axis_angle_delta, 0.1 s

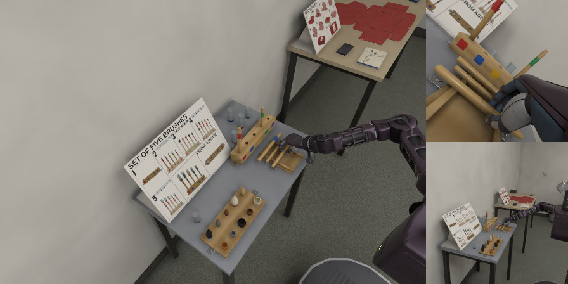R 603 -178 25, 34 5 -94, 93 14 34, 10, tips 13 27 104, 20 50 105, 5 50 105, -8 34 55, -18 33 50. Base. Camera 212 546 1058, 49 -40 -77, -69 -72 -7

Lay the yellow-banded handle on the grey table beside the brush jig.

position: 0.1 0.0 0.6; gripper: 0.0; thumb: 0.2 1.5 -0.5; index: -0.1 -0.6 -0.2; middle: -0.1 -0.7 -0.3; ring: 0.0 0.0 -0.3; little: 0.1 0.0 -0.2
